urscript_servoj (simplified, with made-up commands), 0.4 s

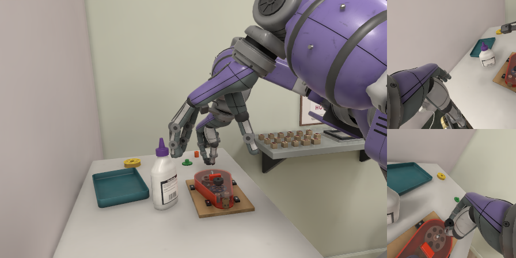R joints 150 27 -109 116 -91 105 -35, 467 -117 977, 0 0 -100, 47 -88 0, 11, tips 15 28 124, 16 64 126, 7 45 63, -10 43 56. L joints -43 114 113 120 88 -91 43, 464 223 1109, 0 0 -100, -98 20 0, 96, tips 15 12 123, 21 -106 124, 4 -106 125, -13 -107 122. Torso joints 349. Base. Camera 491 721 1261, 1 -97 -23, -100 0 -5
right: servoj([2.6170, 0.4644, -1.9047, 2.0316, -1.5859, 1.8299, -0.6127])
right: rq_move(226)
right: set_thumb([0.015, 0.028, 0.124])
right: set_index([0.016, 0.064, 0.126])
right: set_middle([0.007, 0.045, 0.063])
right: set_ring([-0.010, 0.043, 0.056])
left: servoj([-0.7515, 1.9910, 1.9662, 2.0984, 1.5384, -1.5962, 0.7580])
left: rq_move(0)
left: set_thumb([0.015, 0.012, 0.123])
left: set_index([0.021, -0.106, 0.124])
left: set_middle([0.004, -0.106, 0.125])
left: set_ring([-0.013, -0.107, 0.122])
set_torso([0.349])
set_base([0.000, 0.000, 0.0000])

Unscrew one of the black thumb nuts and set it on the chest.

right: servoj([2.5830, 0.6238, -2.0190, 1.9670, -1.6216, 1.8335, -0.5470])
right: rq_move(255)
right: set_thumb([0.016, 0.041, 0.121])
right: set_index([0.018, 0.052, 0.122])
left: servoj([-0.7497, 1.9922, 1.9673, 2.0970, 1.5396, -1.5981, 0.7579])
set_base([0.000, 0.000, 0.0001])
